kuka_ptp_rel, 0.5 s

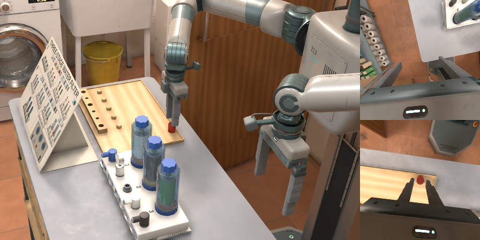R joints 88 61 -104 125 -100 78 62, 473 -315 61, 0 0 -100, -6 100 0, 40. L joints -24 130 27 122 -59 70 -136, 467 352 307, 0 0 -100, 0 -100 0, 128. Torso joints 760. Base. Camera 1020 1113 1110, -31 -76 -57, -94 34 6

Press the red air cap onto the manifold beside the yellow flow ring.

R: PTP_REL {A1 -3.14, A2 -0.62, A3 -0.67, A4 -1.18, A5 -3.06, A6 -2.20, A7 0.76}
L: PTP_REL {A1 0.05, A2 -0.03, A3 -0.02, A4 0.05, A5 -0.02, A6 0.00, A7 0.02}
